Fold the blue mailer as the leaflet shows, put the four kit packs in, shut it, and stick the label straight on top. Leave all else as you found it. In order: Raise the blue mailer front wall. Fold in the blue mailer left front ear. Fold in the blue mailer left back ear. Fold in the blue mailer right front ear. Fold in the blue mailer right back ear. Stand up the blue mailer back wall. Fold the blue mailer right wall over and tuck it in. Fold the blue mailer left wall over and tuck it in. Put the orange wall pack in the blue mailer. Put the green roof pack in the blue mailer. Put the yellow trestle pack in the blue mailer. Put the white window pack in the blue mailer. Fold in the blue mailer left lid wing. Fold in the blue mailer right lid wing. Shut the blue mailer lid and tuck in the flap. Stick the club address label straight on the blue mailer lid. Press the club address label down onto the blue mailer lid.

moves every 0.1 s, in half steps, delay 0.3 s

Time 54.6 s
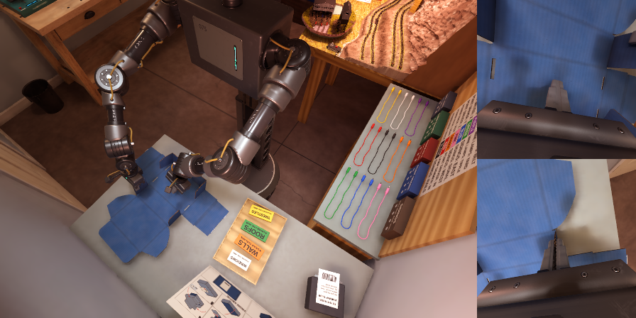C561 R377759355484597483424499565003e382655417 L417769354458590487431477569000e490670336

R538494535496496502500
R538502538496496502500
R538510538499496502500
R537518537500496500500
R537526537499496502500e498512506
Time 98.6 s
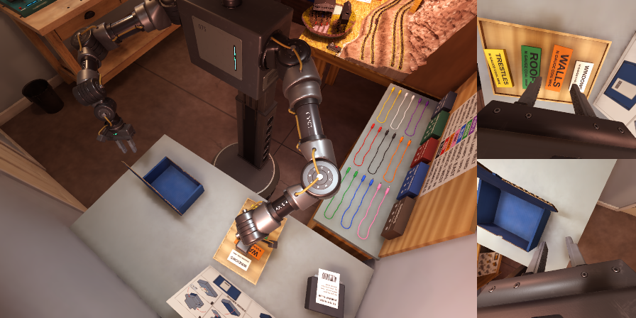C561 R375729386510595470401511503036e351653464 L504750292500600500443500418056e552651315

hold
hold
L499500502
hold
L500508500
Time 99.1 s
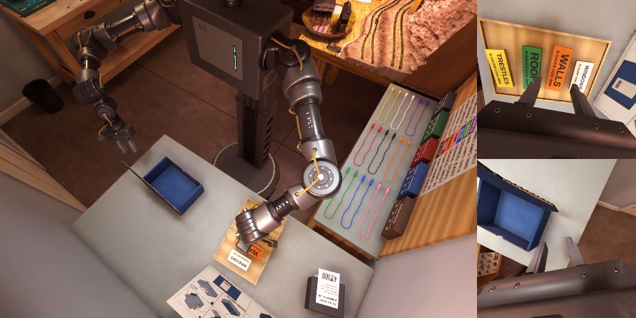C561 R376729386510595470401511504036e351653464 L504750292500600500443500418056e553651315

L500528497500502500500
L500548497500504500500
L500558497500504500500
L500556497
L501548498
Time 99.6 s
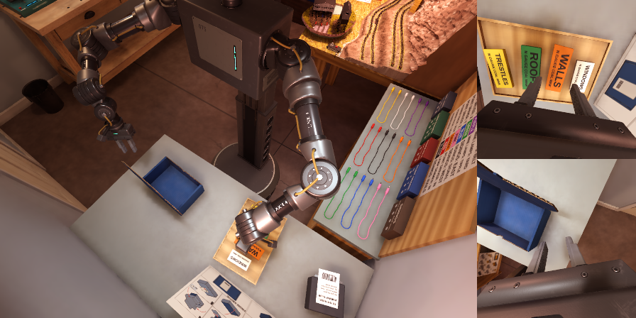C561 R376729386510595470401511503036e351653464 L504752292500600500443500418056e552652315

R502500501 L500538500
L502528501
L500520500500502500483
L500510500
L500504500
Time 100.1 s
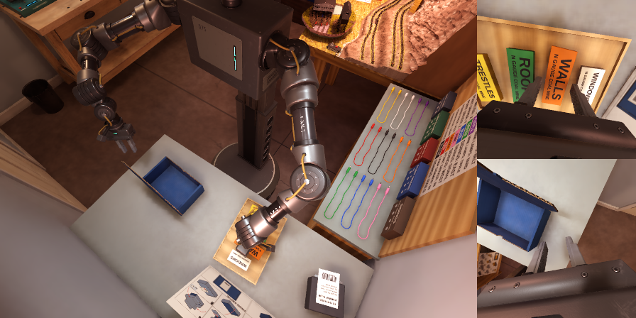C561 R376729386510595470401511503036e351653464 L504765291500600500441500419056e547660316

hold
L500494500
L500476500500500500493
L493450505499500502504
L473422522500500500500e513452488
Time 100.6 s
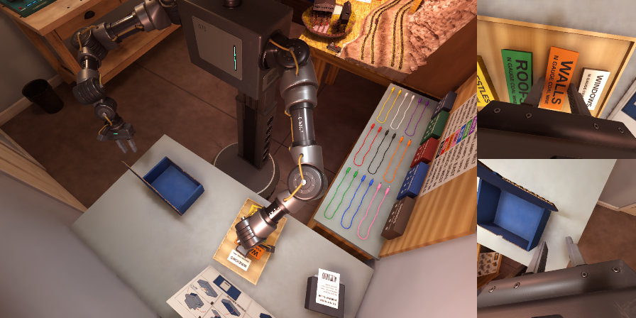C561 R376729387510595470401511503036e351653464 L504768292500600501441500419045e546661317

L451414545
L427428564501502498500
L412452577
L404468584501504498500
L404476584
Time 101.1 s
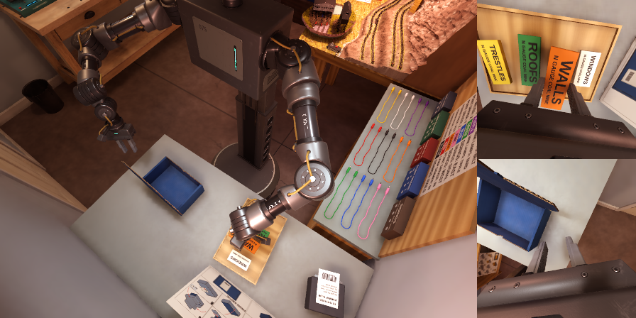C561 R376729387510595470401511503036e351653464 L498752297499600500441500419045e548654315

L404478584e410488504
L404480584500502500500e401480507
L404484584e398484515
L403492585500504500500e393488524
L401498581e390492532
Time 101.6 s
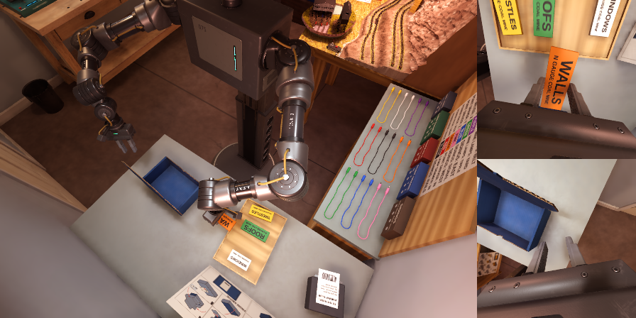C561 R376729386510595470401511503036e351653464 L473744318500600500439500421045e531652314

L401504578e393502542
L401506578e396512550
L400508580e399514559
L400508580e400514567
L412506572e414510566
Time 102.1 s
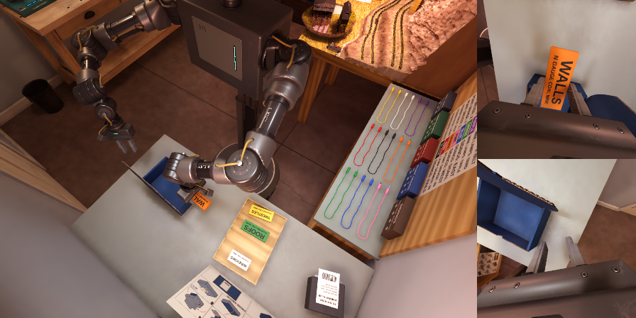C561 R376729387510595470401511503036e351653464 L448743339500600500437500422045e503650321

L449502543
hold
R504498498502500501500 L503500497
R503498497
hold
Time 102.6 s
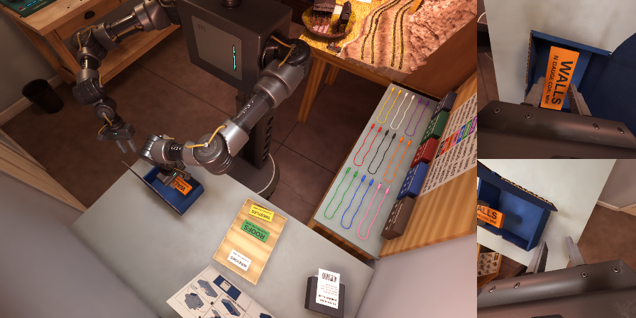C561 R375729387510595470401512503036e351653464 L428745355501600500437500422045e480652336

hold
hold
L499498502
R503500500 L499498502
hold
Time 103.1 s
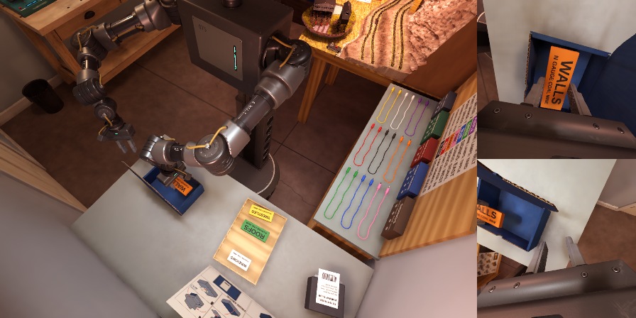C561 R375729386509595471401511504036e351653463 L428745355500600500437500422045e480653336

hold
hold
L484518513
L469540521500502500500
L470558522
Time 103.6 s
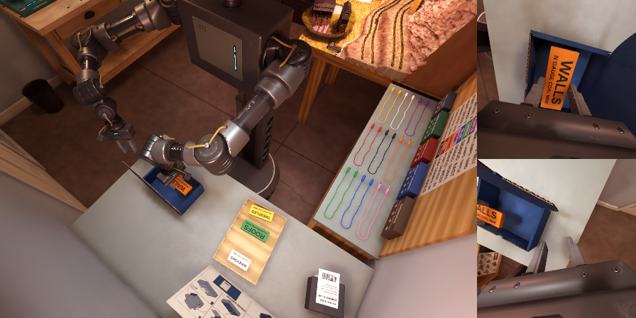C561 R376729386509595471401511504036e351653463 L428745355500600500437500422045e480652337

L480564511
L492568506
L499566502
L500552500
L500538500
